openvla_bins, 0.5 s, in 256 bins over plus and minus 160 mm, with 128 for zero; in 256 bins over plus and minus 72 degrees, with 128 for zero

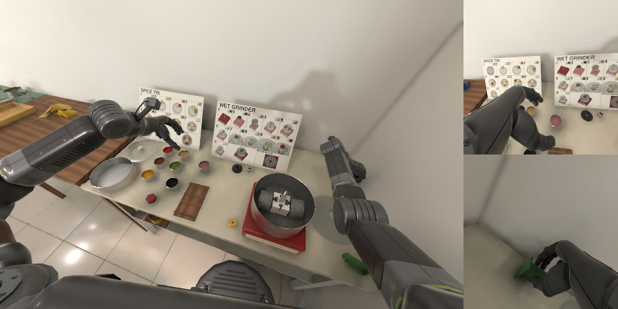R 551 113 727, 21 74 64, 94 3 -33, 19, tips 15 30 124, 23 64 125, 6 64 125, -10 40 66, -21 39 59. L -198 -58 571, 47 55 69, 14 73 -67, 72, tips 15 -3 124, 24 -90 125, 7 -90 125, -10 -40 66, -22 -39 59. Base. Head 7 47. Camera 661, 0 -68 -73

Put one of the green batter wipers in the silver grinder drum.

128 128 128 128 128 128 11 128 132 128 128 124 128 128 122 128 128 128 128 128 128 128 128 128 128 128 128 128 190 128 128 128 128 128 128 128 128 128 128 128 128 128 128 128 128 128 128 128 128
